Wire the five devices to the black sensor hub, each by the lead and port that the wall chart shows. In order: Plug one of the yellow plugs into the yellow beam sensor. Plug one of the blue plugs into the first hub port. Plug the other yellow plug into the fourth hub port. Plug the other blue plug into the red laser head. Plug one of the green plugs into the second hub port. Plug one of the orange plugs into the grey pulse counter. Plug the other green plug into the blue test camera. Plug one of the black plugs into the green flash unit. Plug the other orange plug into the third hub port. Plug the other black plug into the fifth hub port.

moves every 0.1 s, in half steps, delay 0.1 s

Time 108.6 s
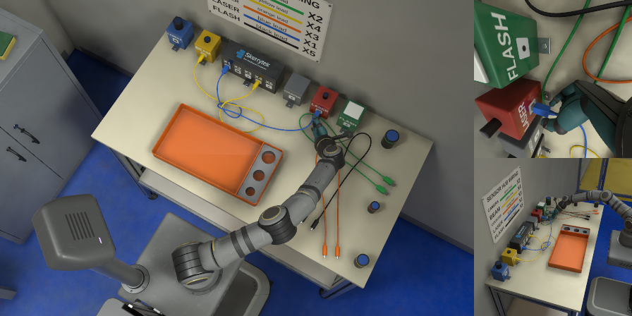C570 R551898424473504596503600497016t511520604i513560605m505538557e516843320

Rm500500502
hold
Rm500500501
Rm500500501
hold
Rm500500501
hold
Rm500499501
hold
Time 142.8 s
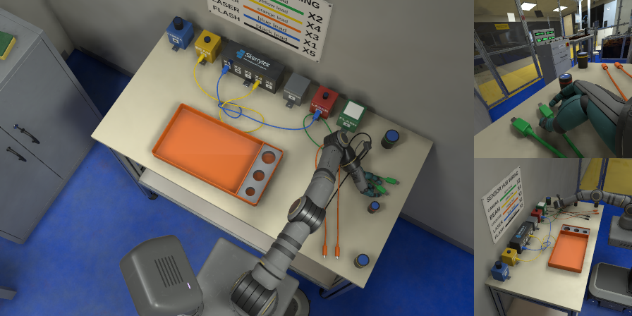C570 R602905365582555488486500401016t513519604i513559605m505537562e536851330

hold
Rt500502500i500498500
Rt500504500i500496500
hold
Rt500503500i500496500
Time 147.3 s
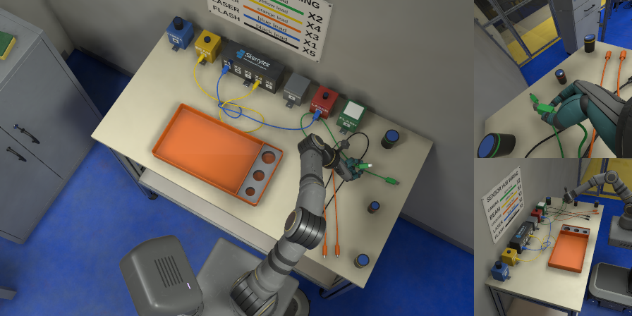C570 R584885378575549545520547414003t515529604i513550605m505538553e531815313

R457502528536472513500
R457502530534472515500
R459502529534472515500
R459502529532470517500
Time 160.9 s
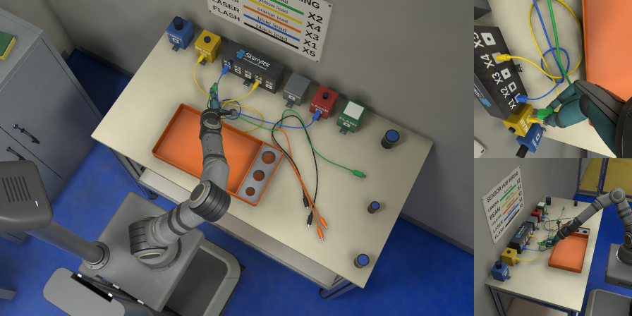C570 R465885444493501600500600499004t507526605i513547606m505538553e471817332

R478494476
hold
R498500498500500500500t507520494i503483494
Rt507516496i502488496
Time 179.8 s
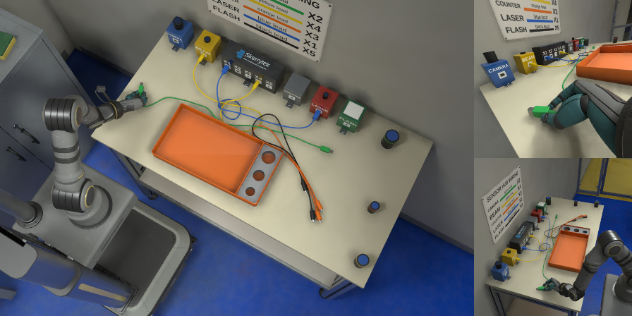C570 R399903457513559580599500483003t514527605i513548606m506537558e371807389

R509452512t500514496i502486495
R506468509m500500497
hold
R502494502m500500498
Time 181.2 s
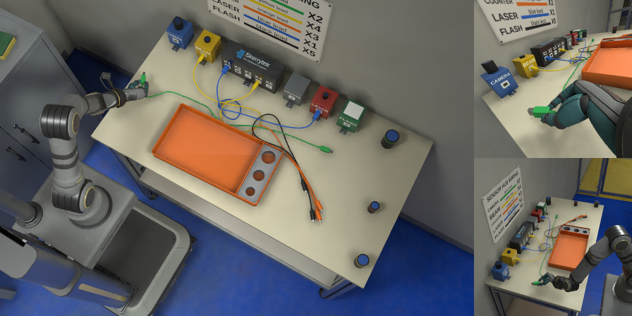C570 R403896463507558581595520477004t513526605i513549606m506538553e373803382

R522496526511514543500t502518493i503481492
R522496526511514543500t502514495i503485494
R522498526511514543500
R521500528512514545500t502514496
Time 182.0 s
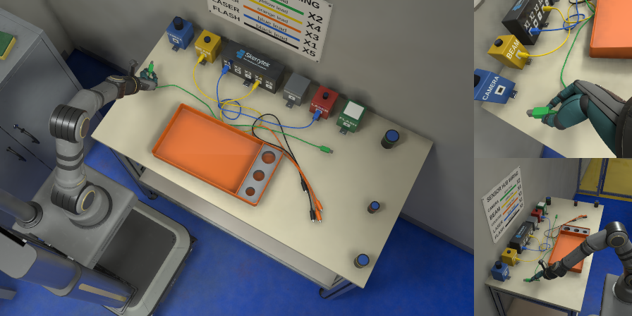C570 R409895472495547588570565469004t511526605i515548606m506538553e379804382

R521502528515512542500
R522502526516512544500t503516495i501484494
R522502526516512544500
R522500526518512543500t503519493i502482492
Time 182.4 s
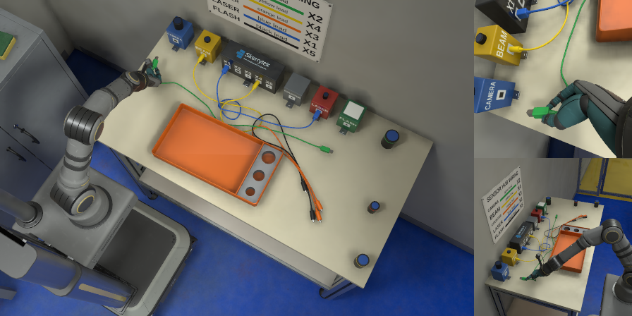C570 R412895477491538592549582471004t511526605i514548606m506538553e389807382

R520500526517512541500t502517494i503483493
R520502526519512541500t502514495i501485494
R520504526519512541500t504514496
R521504528519512541500i502486495
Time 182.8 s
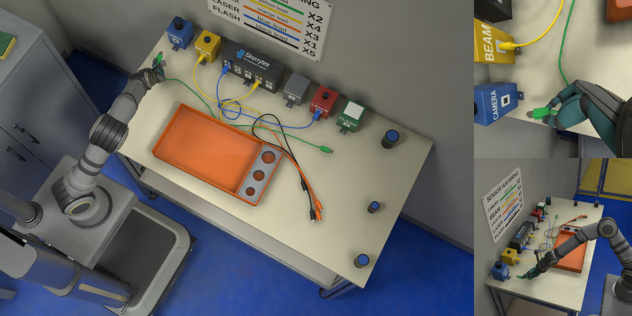C570 R415895482490526596525594477004t510526604i514548606m506538553e404814378

R521504528518510537500
R520504526515508530500
R521508528t502516495i503484494
R521510532504502507500t502515495i503485494
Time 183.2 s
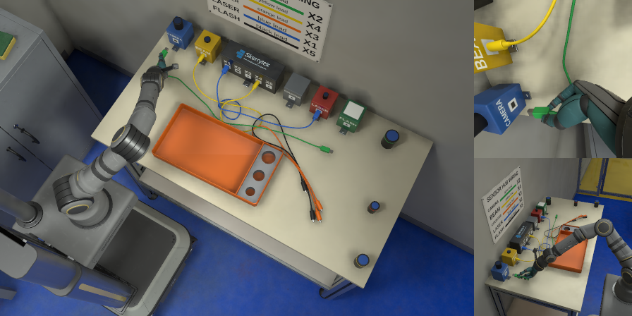C570 R419896487492514599502599486005t512526605i513548606m506538553e415825375

R522514536
R520514535
R513510524t502515495
hold
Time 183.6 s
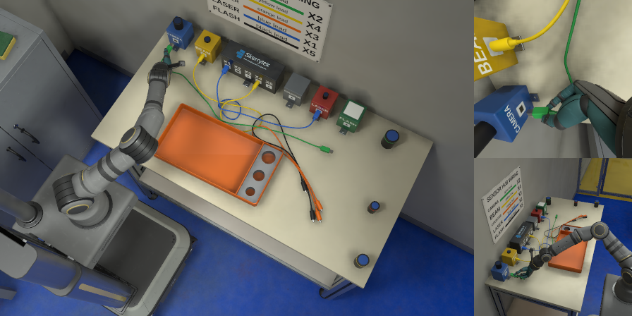C570 R423898493492512599499599487004t511526605i515548606m506538553e418834379

hold
hold
hold
hold
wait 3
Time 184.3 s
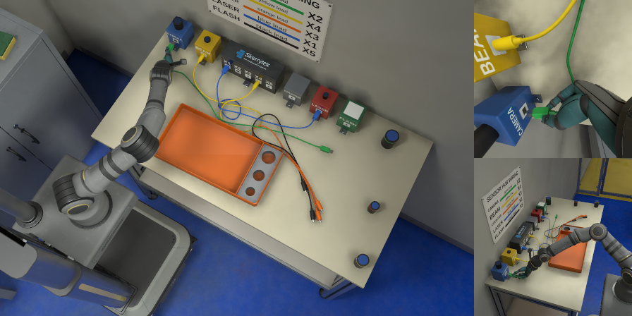C570 R423898494492512599499599488004t511526605i515548606m506538553e418835379

hold
hold
R500498500
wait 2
R500498502500500508500
R503498503498502517500
R505498505496502521500
R505496505497502523500
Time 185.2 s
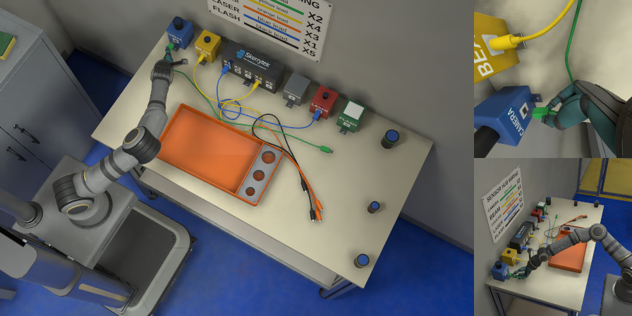C570 R423898495492513599493599487004t511526605i515548606m506538553e419836379

R503498503496502521500
R502498502498502517500
hold
hold
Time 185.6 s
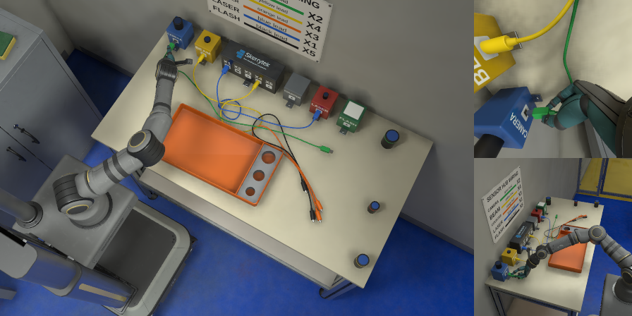C570 R424898495492514599481597485004t511526605i515548606m506538553e422842378

hold
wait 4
R502502502
R505502503
R505502505
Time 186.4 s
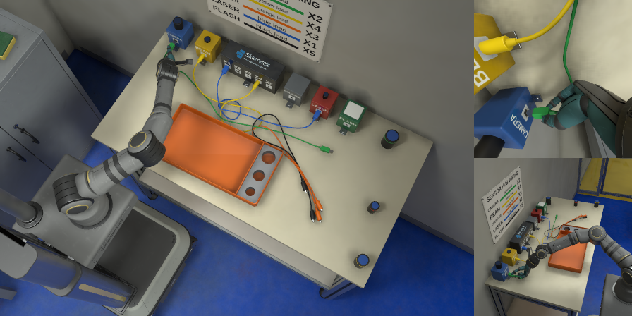C570 R424898495492514599481597485004t511526605i515548606m506538553e422842378

R506500507
R506500509
R506500511
R506498509
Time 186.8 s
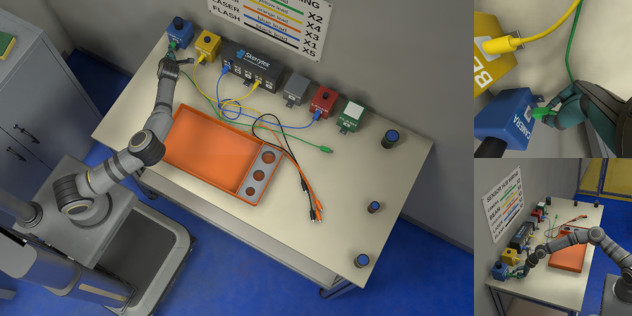C570 R425899496492514599481597485004t511526604i515548606m506538553e422843379

Rt504516495i501484493
Rt505518495i502481492
Rt505520493i503478490
Rt506523492i505476489
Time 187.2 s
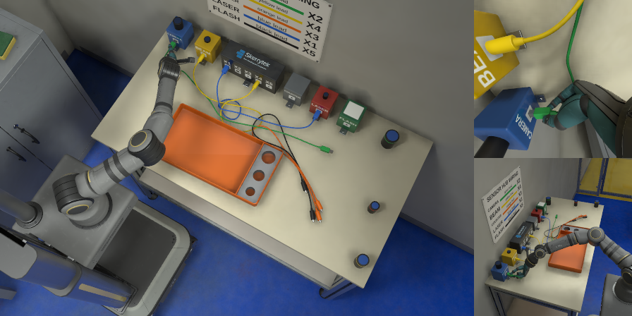C570 R425898497492514599481597485004t510527604i514548606m506538553e421844380

Rt506525490i505474487
Rt507528488i506472485
Ri506472485
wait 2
R506500511
R509498514
R510498516
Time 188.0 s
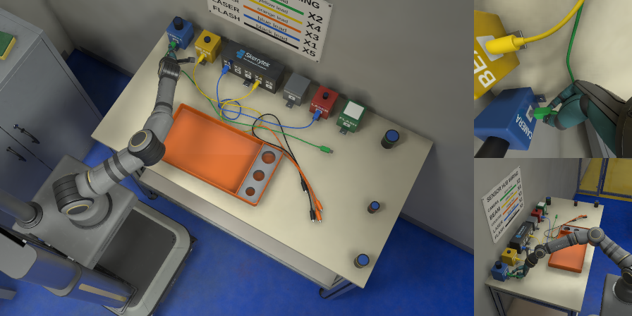C570 R425898497491514599481597485003t509528604i513548606m506538553e421844380

hold
hold
hold
hold
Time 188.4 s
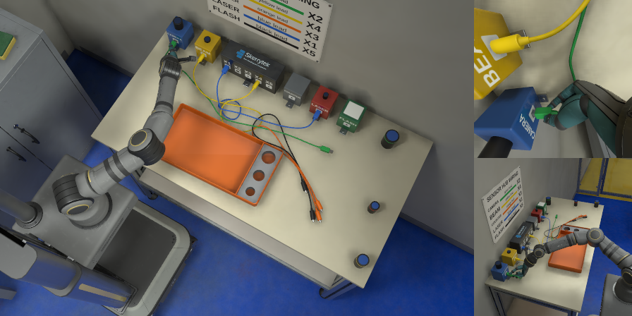C570 R426898498491514599481597485003t509528604i513548606m506538553e421845381

hold
R504500507
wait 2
R506498511
R507498513
hold
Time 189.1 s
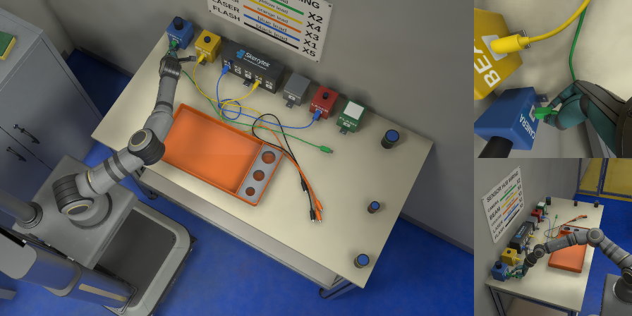C570 R426898498491514599481597485002t508528604i513548606m506538553e421845381

R506498511t509526489
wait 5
R503498503t505513496i503485494
R498498500t499500500i500499500
R498500498t500499500i500501500
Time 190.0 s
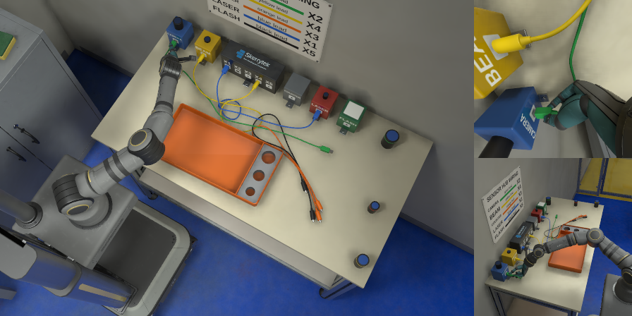C570 R426898498491514599481597485003t509528604i513549606m506538553e421845381

Rt500498500i499501500
Rt500498499i499501499
R500498500t500498500i499502500
R509496494t502493500i499508499m500499504
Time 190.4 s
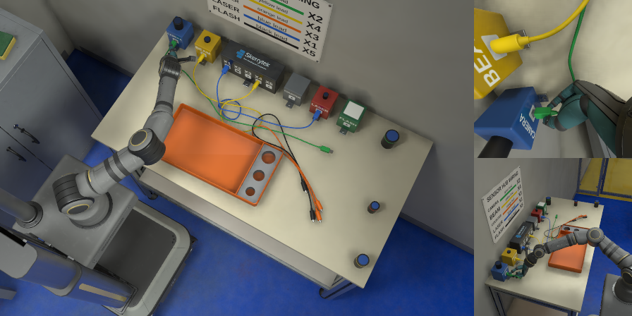C570 R426898498492514599481597485007t508525604i513551606m506538553e421845381

R517494486t504494500i500507499m500499503
R524488478t503497500i500504499m500499506
R522482479t502500501
R516466480i500501500
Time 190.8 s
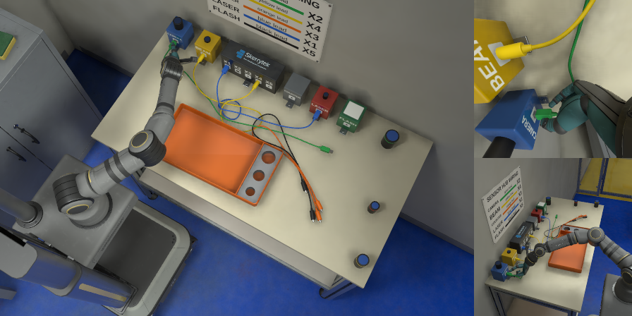C570 R428897496492514599481597485015t511520604i513557605m506537556e422844379

R510454481t501500500m499501503
R505448485t501500500m500500502
R503452485m500500502
R500468492m500500502
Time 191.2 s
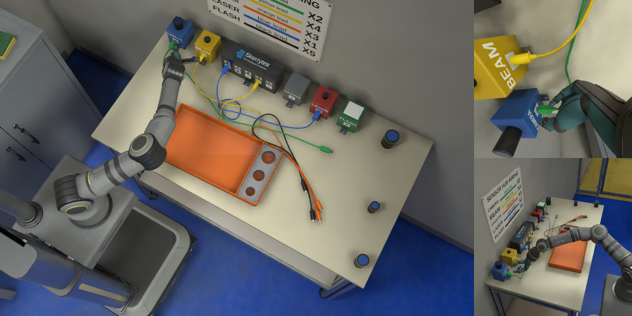C570 R430891493492514599481597485015t512520604i513559605m505537560e423841375

hold
hold
hold
R498500500503500487500
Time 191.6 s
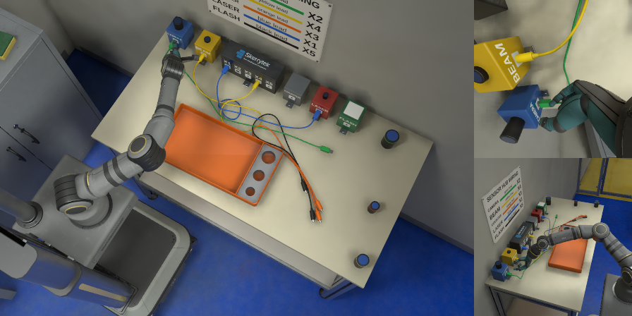C570 R430887492492514599481597485015t512520605i513559605m505537562e423839374

R496502501507500474500
R494504501508500461500
R495504503507500457500
R495504503505500456500
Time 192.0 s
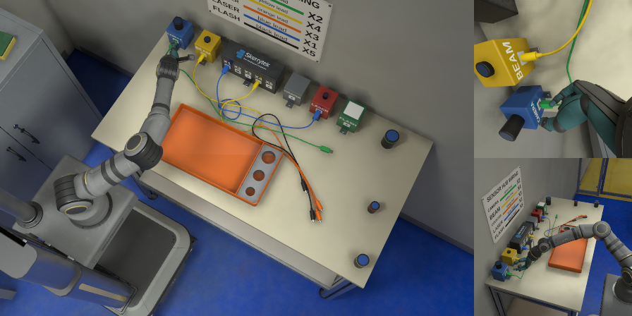C570 R430887492494511599496599488015t512520605i513559605m505537562e421835374

R495504503503500456500
R494504501500500455500
R494504501498500455500
R494502501496500456500
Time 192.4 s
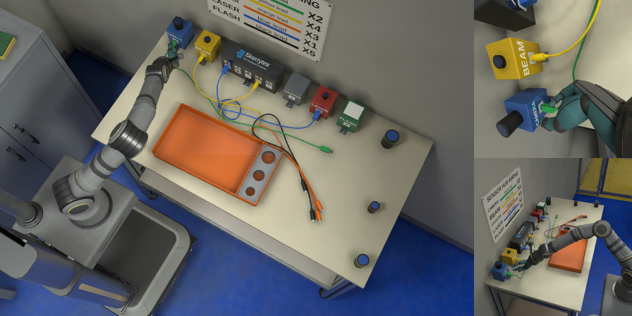C570 R429889493496511599522597490015t512520605i513559605m505537562e413824379

R496500501495500458500
R498494500493500459500
R498492502491500459500
R499490504489502457500
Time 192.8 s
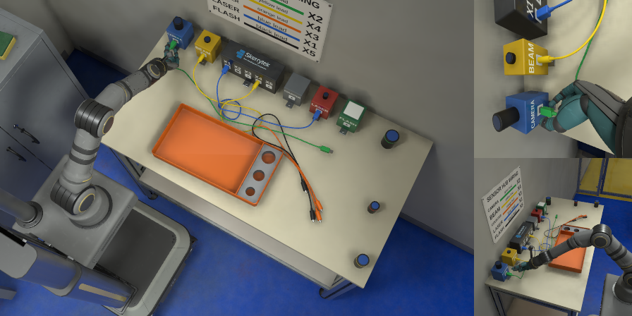C570 R428890493498515599545588488015t512520605i513559605m505537562e391815391

R497494505486502456500
R497496505484504456500
R495498503480504457500
R495498503478504458500
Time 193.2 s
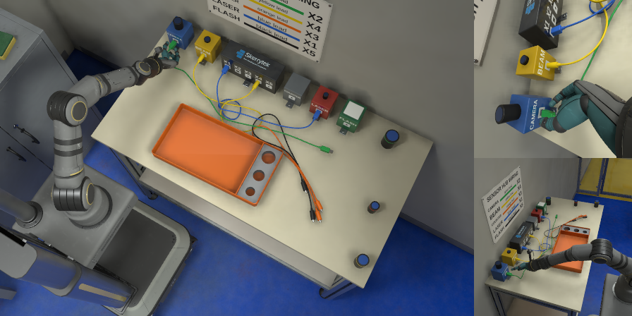C570 R427889493504523597568571480015t512520605i513559605m505537562e366817401

R495500503477504460500
R495500505477506460500
R495500505475506462500
R493500504473508463500
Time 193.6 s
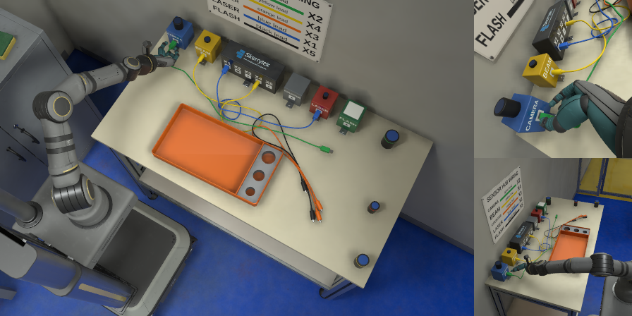C570 R426889494513534593582549470015t512520605i513559605m505537562e355823404

R495500503472508465500
R495500503470510468500
R493500504470510468500
R495500503469510470500e490528512
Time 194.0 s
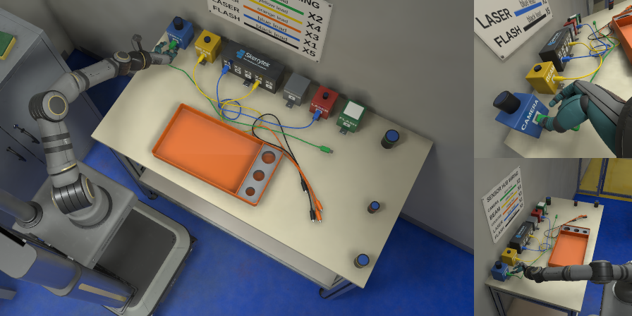C570 R426890494524544586587529460015t512520605i513559605m505537562e353826405

R493500504467510470500
R489504506470510476500
R486506509475510481500
R487508507485506487500
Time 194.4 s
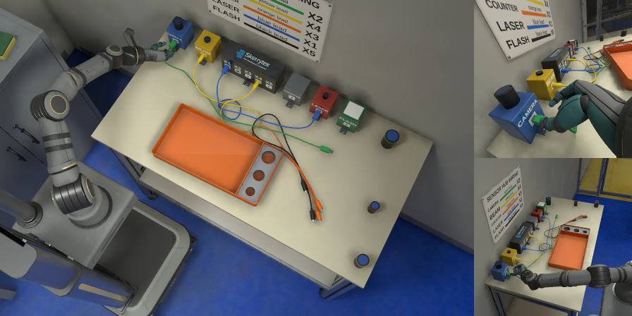C570 R424890495537554575587506452015t512520605i513559605m505537562e351831408

hold
hold
hold
hold
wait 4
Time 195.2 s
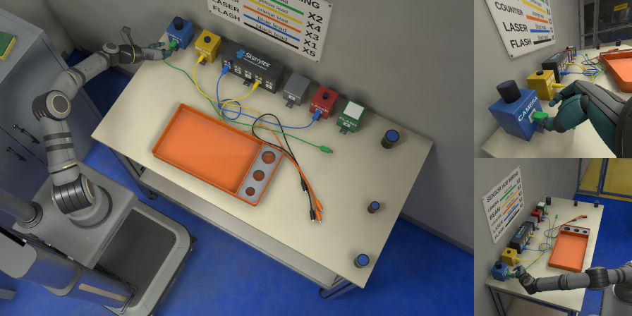C570 R423891496541556572587500450015t512520605i513559605m505537562e351834409

R504498499
hold
hold
R502500500
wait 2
R508510508
R516522517500502500500
